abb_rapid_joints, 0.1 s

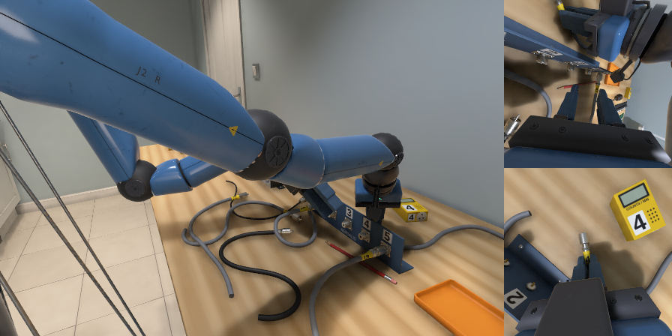R joints -17 50 33 15 -63 -45, 724 29 870, 26 31 -91, 83 -55 5, 10. L joints -9 12 100 36 -77 -155, 580 6 944, 39 -65 -66, 6 -69 72, 36. Torso joints 695. Base. Camera 238 -508 1262, 29 90 -34, 94 -33 -5
T_ROB_R: MoveAbsJ [-16.6,49.6,33.1,14.8,-63.0,-44.8], vmax, fine, tool0;
T_ROB_R: g_MoveTo 9.9;
T_ROB_L: MoveAbsJ [-9.0,11.5,99.6,36.2,-77.4,-155.1], vmax, fine, tool0;
T_ROB_L: g_MoveTo 35.7;
Set_torso [694.6];
Set_base [0.0,0.0,0.0];

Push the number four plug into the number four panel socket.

T_ROB_R: MoveAbsJ [-16.7,48.9,35.2,14.3,-64.2,-44.3], vmax, fine, tool0;
T_ROB_R: g_MoveTo 0.0;
Set_base [0.0,-0.1,0.0];
